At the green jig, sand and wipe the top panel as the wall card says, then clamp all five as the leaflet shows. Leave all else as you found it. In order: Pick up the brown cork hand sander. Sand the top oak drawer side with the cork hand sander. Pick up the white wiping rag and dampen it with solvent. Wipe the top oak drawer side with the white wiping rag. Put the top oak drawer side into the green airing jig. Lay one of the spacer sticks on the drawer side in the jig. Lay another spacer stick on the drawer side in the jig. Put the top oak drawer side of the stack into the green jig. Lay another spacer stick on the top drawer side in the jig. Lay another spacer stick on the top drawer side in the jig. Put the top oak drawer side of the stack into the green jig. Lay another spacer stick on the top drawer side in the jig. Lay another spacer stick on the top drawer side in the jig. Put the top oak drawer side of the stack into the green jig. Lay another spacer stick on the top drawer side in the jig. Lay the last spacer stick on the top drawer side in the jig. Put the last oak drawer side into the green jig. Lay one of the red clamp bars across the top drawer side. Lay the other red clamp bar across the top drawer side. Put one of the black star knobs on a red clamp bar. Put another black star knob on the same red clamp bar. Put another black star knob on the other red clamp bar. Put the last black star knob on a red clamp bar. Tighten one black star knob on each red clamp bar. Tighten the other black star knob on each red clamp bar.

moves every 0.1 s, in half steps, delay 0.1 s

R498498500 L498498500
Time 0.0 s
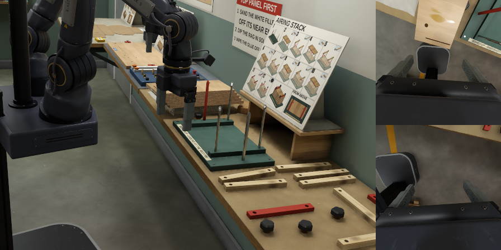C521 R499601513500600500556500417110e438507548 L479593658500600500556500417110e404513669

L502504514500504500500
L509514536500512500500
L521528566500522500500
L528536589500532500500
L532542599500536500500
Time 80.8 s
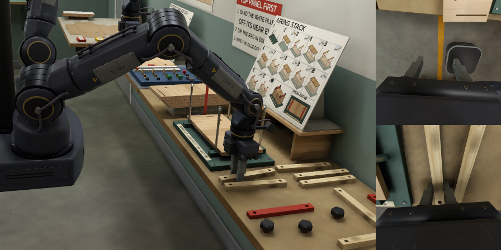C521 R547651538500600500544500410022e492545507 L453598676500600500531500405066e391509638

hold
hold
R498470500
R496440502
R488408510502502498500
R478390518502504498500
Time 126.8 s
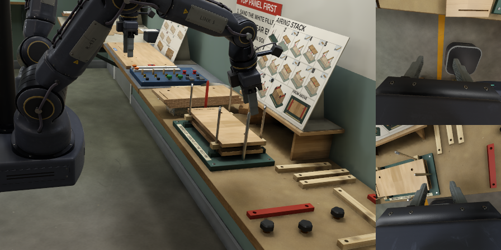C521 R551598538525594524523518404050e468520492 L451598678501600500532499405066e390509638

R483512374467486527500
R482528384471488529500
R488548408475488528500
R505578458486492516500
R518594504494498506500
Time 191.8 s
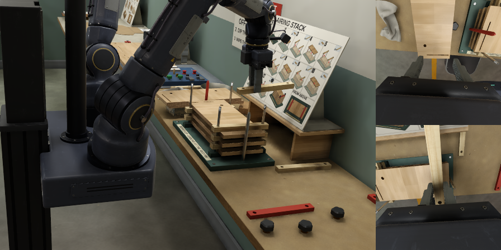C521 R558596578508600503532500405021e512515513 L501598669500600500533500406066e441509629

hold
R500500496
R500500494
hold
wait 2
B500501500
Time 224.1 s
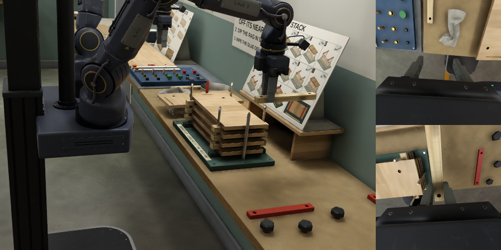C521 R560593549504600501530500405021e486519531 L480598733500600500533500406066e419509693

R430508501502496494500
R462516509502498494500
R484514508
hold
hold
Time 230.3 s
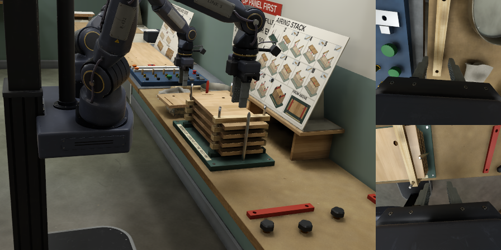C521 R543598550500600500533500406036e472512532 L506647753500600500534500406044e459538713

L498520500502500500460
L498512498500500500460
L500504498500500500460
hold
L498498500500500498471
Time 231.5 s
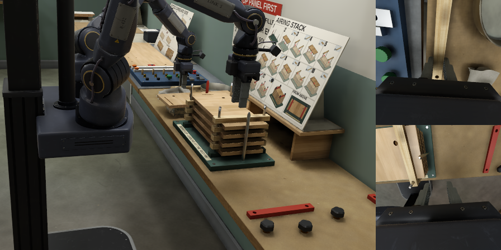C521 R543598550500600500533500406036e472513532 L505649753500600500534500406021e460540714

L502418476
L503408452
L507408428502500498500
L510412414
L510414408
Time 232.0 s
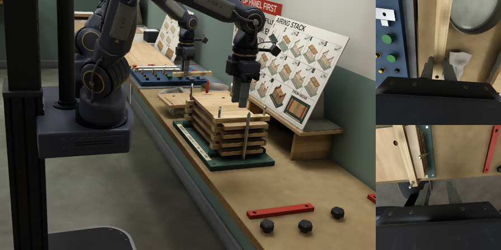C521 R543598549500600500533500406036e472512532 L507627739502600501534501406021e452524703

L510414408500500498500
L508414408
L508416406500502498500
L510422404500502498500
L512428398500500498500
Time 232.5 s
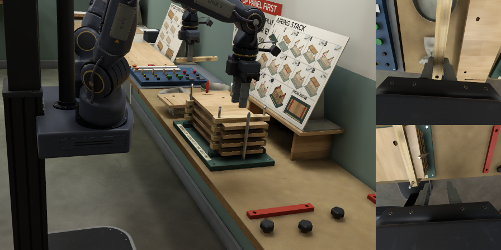C521 R543598549500600500533500406036e472513532 L510605715503600502533501406021e441513691

L512438390500500496500
L512452384
L512470382
L514482380500500498500
L512494378500502496500
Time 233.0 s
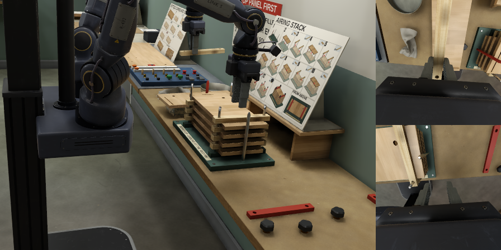C521 R543598549500600500533500406036e472513532 L514595688505600502534501406021e437509684

L513502376
L512506380500500498500
L512504392500500498500
L508502414
L505502438498500498500
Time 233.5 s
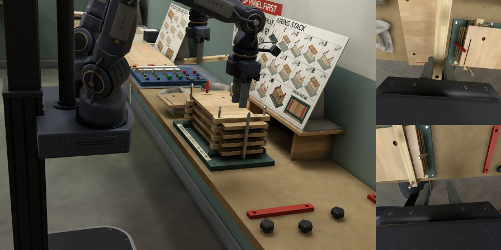C521 R543599549500600500533500406036e472513532 L518595656507600503533501406021e443508674

L501500470
L498500492500500498500
hold
hold
hold
L498498500
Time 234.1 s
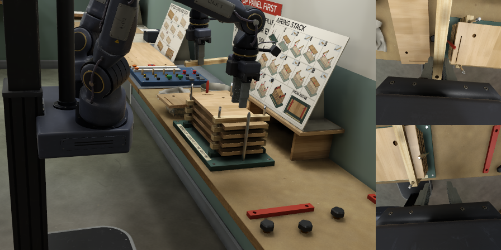C521 R543599549500600500533500406036e472513532 L518596652508600503533500406021e444508672

L500500486498500502500
L503506462498500504500
L507512434498502506500
L512514410498502508500
L512520412496500510500
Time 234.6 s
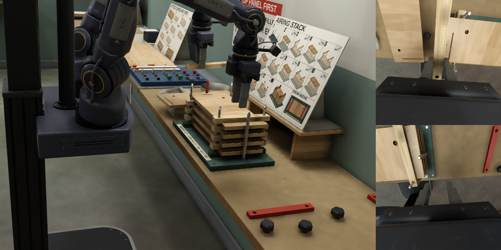C521 R543599549500600500533500406036e472513532 L520598642505600502532500405021e448509669

L507528432496500508500
L503532460
L500530484
L498524498
L498522502
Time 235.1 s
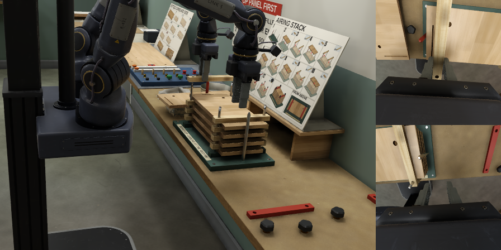C521 R543599549500600500533500406036e472513532 L522606629500600500532500405021e457514661

L498516502
L498508502500500500500
hold
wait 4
L498496502
hold
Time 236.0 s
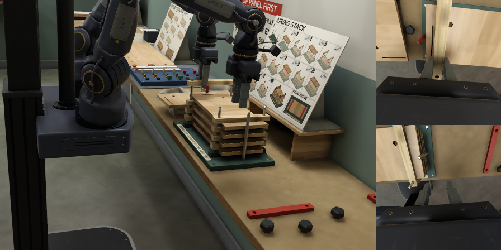C521 R543599549500600500533500406036e472513532 L522608630500600500532500405021e458514660

hold
hold
L496518502
L496534502
L498542502
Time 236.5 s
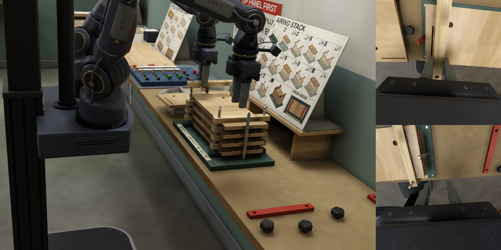C521 R543599549500600500533500406036e472513532 L521611630500600500532500405021e459515660

L498534500
L498528500
L496522502500500500515
hold
L498502502
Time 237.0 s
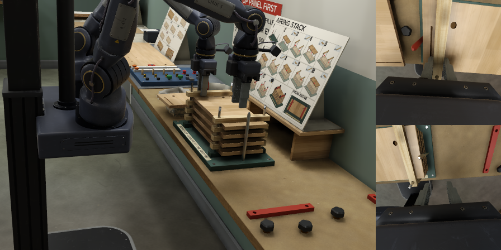C521 R543599549500600500533500406036e472513532 L521618630500600500532500405021e462517659

hold
hold
hold
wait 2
R509500526504504492500 L498474500
R523500556512508484528 L498446504
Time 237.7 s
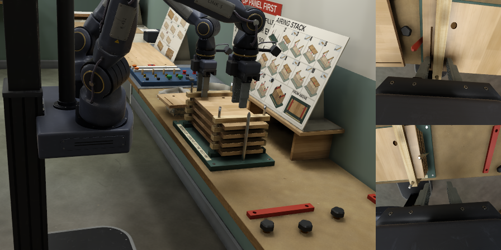C521 R543599549500600500533500406036e472513532 L522618630500600500532500405036e462517659

R534500589520512476500 L496422516500504498500
R540500609527518473500 L495418534500510498500
R541498627533520471500 L497446570498520498500
R537494631537522473500e516506498 L498486606498528496500
R529488635541524475500 L497508624498534496500
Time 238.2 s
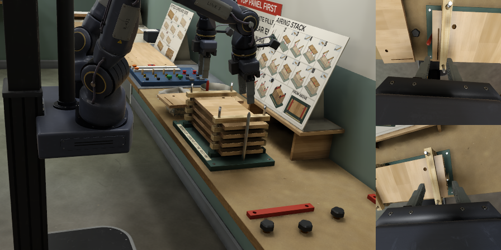C521 R554599575523595520521516403064e475513533 L521602640502600499523499403036e453512669

R519484634545524475500 L497508624500536496500
R509478636550526477500 L495508624500536494500
R501474630552526481500 L496508622500534494500
R494472616552524487500 L496508614498532494500
R488474606550524489500 L498508610498532496530
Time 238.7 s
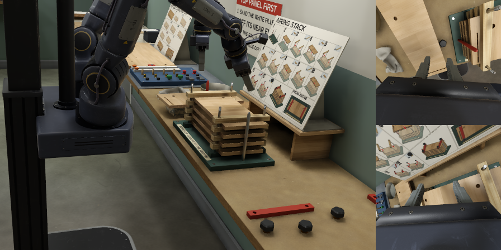C521 R558595606545577545507548412064e477513536 L521604669505600497494497400036e448512682

R482474596550522493500 L498506606500530496500
R474472587550520495500 L498506604500530496500
R471472571550520495500 L496506602500530494500
R465470567554520495500 L496508610500532494500
R461472559556520497500 L496508618500534494500
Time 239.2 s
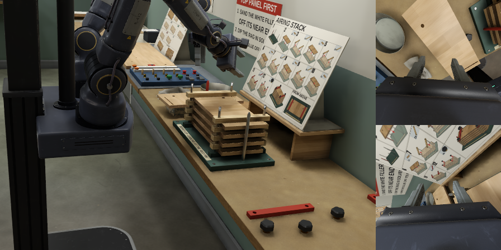C521 R552588632561545565495584446064e479510549 L521607700509599493464497407066e445516696

R459474547556518499500 L498510618500534496500
R459476533550514499500 L498508618500534494500
R466482519540510499500 L496508618498534494500
R474486511528506499500 L496508620498536494500
L496508610500534494500
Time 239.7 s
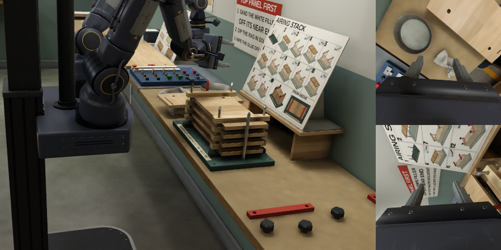C521 R542582642571516569490599487064e485512556 L520609731511599489437498422066e447526709

R496496502504500500500 L496506596500528496500
L497504572500520496500
L497502548500514498500
L500500520502508498500
L500498502
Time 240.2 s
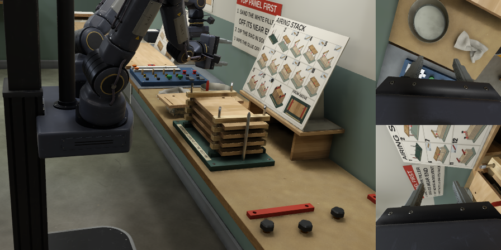C521 R542582642571514569490599490064e486512556 L520611752511598486422499437066e450535717

hold
hold
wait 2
L500498496
hold
hold
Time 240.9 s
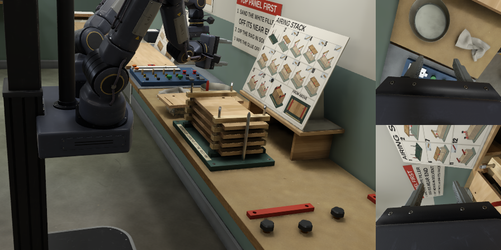C521 R542582642571514569490599490064e486512556 L520611751511598487422500437066e450535716

L498498496
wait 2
B494499494
B481496483
B466493468
B454491457
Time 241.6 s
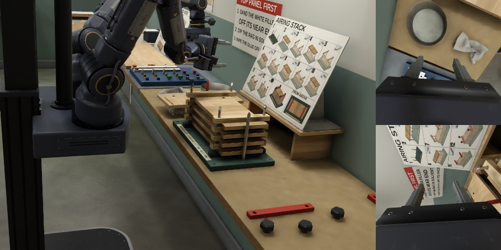C521 R537582633574514566490599491064e477512549 L520611743510598486419500441066e448534711

B445491448
B442490446
B443490446
B451492454
B462494464
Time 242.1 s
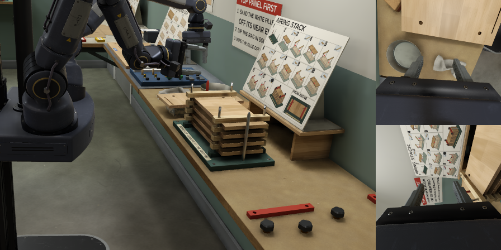C521 R513582597585513551489599493064e440512526 L517610708508598485410501457066e442534691

B476495477
R500500500
hold
hold
hold
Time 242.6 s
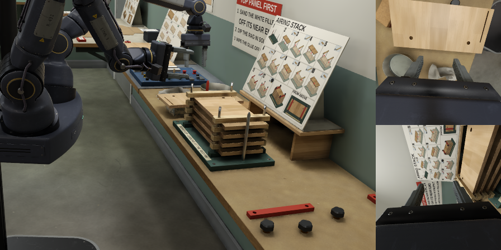C521 R509582591587514548488599493064e431512522 L517611701507598484408500460066e440535687

hold
hold
hold
R494520516498492498500 L512516486504500502500
R489542536494484496500 L527534473508500504500
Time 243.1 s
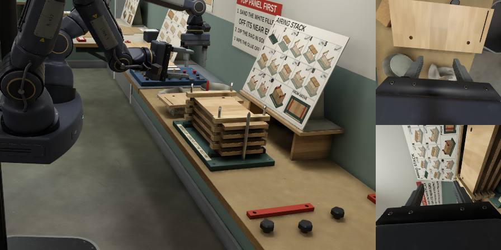C521 R508583592586513549489599492064e433512523 L517612701507599485408500460066e441535686

R485566558494472494500 L543556455514500506500
R478576576496464492500 L551566447518500506500
R470580589500458492500 L551570445518500506500
R462576595502454494500 L545564455516500504500
R456574599504448498500 L529558471510500504500
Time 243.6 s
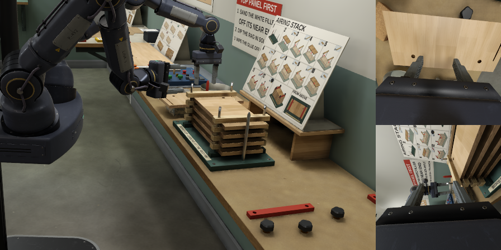C521 R502603612567510574498599488064e457528531 L530629689501600498408500460066e455545677

R456572599506448500500e573584533 L512550486
R458572597504446500500e563584537 L500540496
R460574595500444500500e553582541 L494530498
R472576583494448500500e541572545 L478514492
R485576572488454498500 L460506485
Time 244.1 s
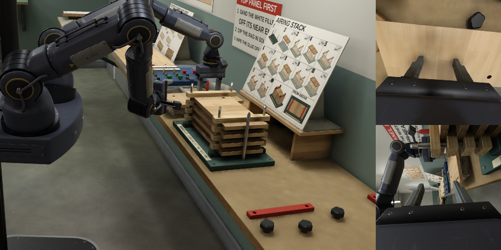C521 R493620635530508595503600491064e471546538 L531638687500600500408500460065e459550675

R497566556486464498500 L446506479
R505548536486476498500 L442506479
R504524516492488498500 L438506477500500500500
R502506504 L438506477
L438506475
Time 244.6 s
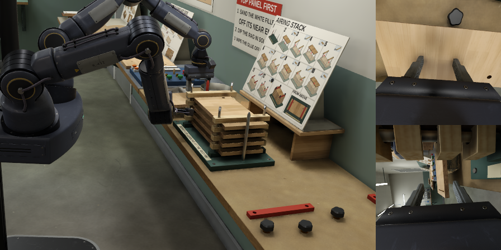C521 R493633646507517598508598483064e476557548 L517638681501600500408501460065e450537676

L440506475
L446508479
L454502483
L468480491
L480454502498500500500
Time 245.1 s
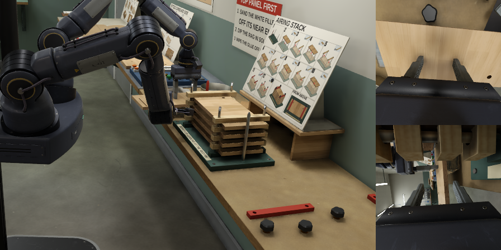C521 R493633646507517598508598483064e476557548 L506638677500600500408500460066e444531676

L474428521492500496500
L455422541488500494500
L443416555484500492500
L443420555482500494500
L453436547484500494500
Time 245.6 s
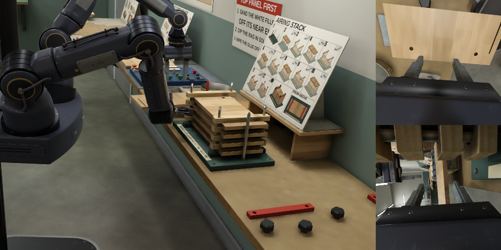C521 R493633646507517598508598483064e475556548 L496619686505599491408501460066e429522680

L467456531490500496500
L482474516
L492490504498500500500
hold
hold
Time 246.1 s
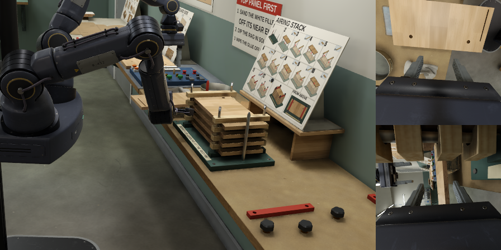C521 R493633646507517598508598483064e475557548 L491611692507598484408500460066e418518683

hold
hold
R496496496
hold
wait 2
R500502522500498500500 L498472498
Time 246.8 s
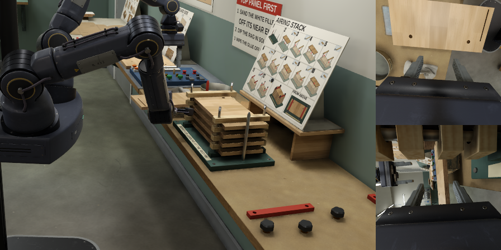C521 R493632646507517598507598483064e475556548 L491611692507598484408500460066e418518683

R499504544 L502444494
R499506552500498500500 L515424472
R501506542 L529424447
R501506536 L546434419
R499504532500500500460 L554448403
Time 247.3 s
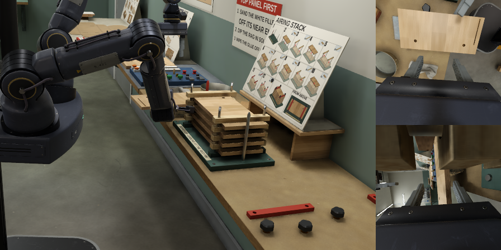C521 R493634656506517598508598483064e476560556 L495596685507598484408500460066e418516679

R500502520500500500460 L558456397502500502500
R500500506500500498460 L558458399
R498498500 L560458395
R498498498500500500460 L560458395
R498498498500500500460 L560458397500498500500
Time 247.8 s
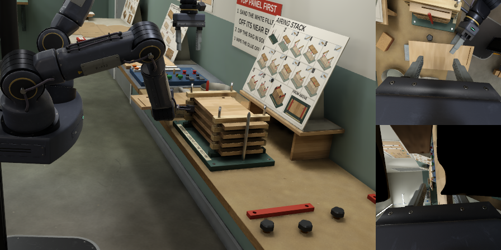C521 R493635660506517598508598482041e476562558 L511585659506599485408500460066e431518671

R498498498500500500467 L560456397
L558458399
L552462409502500498500
L541470427
L525480450
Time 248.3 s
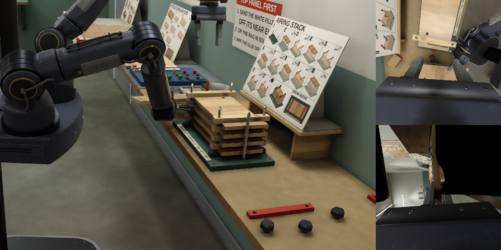C521 R493635660506517598508598482012e476561558 L525575636506599486409500459066e444524659

L513490474
L502496490
hold
hold
R498470500
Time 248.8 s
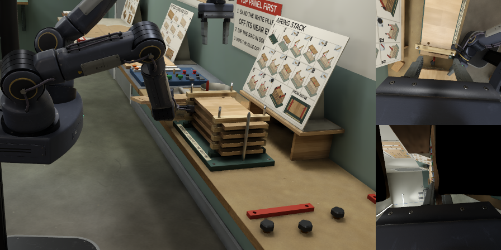C521 R493635660506517598508598482012e476561558 L529573630507599486409500459066e449526654

R496442500502500500500
R492408498506500500500
R486398496510500502500
R486390492512502502500 L498498498
R490392488512506502500e471440469
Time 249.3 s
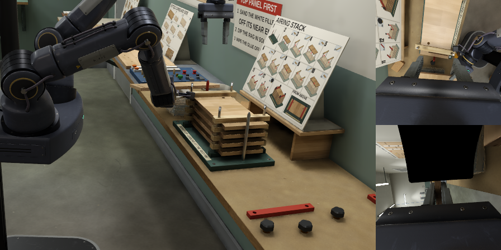C521 R492617659506515599506599485012e470547552 L529573630507599486409500459066e449526654

R509410472512522502500e471444467
R525430458510536500500e469448473
R537456447506544500500
R541470447504546498500
R541478447502546498500
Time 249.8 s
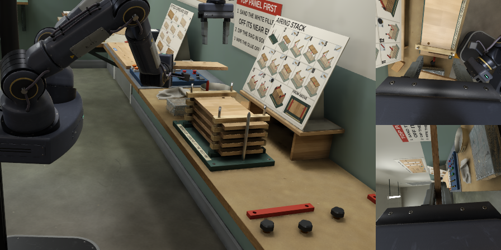C521 R497599650533509594501599490012e462532547 L529573630507599486409500459066e449527654

R541478445502546498500
R541478443502546500500
R541480443500546500500
R539482443498546500500
R539480441498548500500
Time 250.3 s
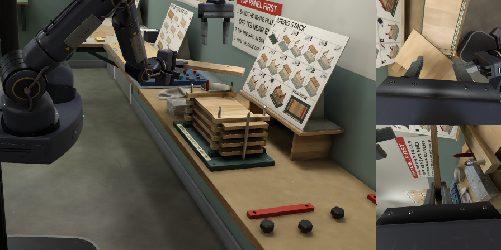C521 R507595637566510575496599490012e455526548 L529573630507599486409500459066e449527654

R537484441498548502500
R537484441498546502500
R537486441496546502500
R537486439494546502500
R535488441494546504500e481492528
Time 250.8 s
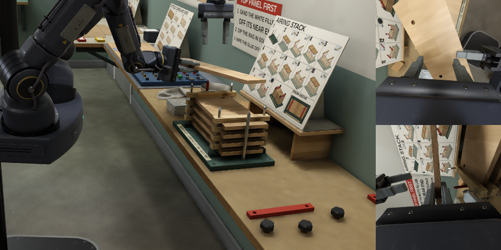C521 R517592621591516540488599489012e447520554 L529573630507599486409500459066e449527654

R533488441494544504500e485496528
R533490439492546504500
R529490441492544506500
R523492450494536504500
R517492462496528502500
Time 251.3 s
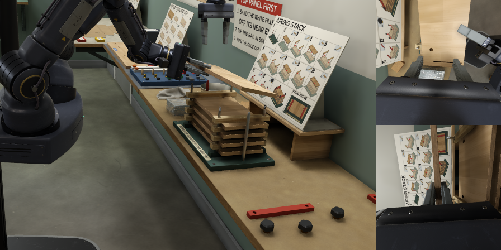C521 R526590605597524498476597490012e443518559 L529573630507599486409500459066e449526654

R508494478498516500500
R502494492
hold
hold
R494502520498502494500
